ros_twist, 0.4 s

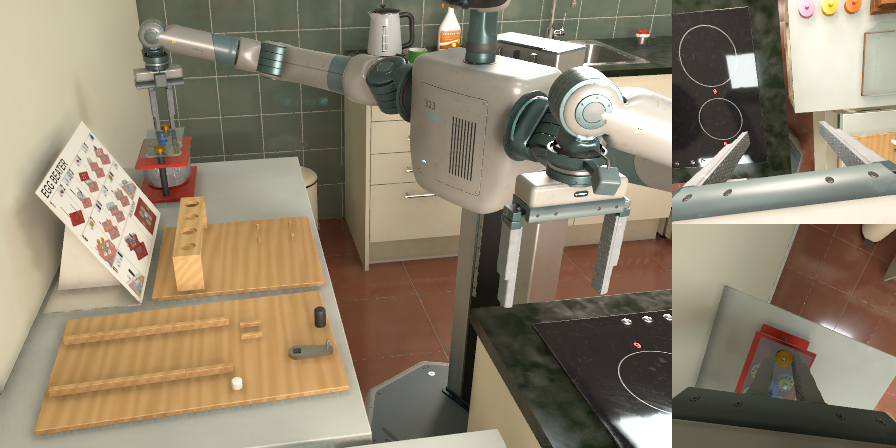R 411 -842 153, 0 0 -100, -97 25 0, 29. L 413 473 264, 0 0 -100, 91 -42 0, 128. Base. Camera 1086 889 743, -53 -71 -46, -80 60 -1

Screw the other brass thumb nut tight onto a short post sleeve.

right_twist: {linear: {x: -0.001, y: 0.002, z: -0.002}, angular: {x: 0.01, y: 0.01, z: -0.71}}
right_gripper: {position: 0.019}
left_twist: {linear: {x: 0.000, y: 0.000, z: 0.000}, angular: {x: 0.00, y: 0.00, z: 0.00}}
left_gripper: {position: 0.128}
cmd_vel: {linear: {x: 0.000, y: 0.000}, angular: {z: 0.000}}
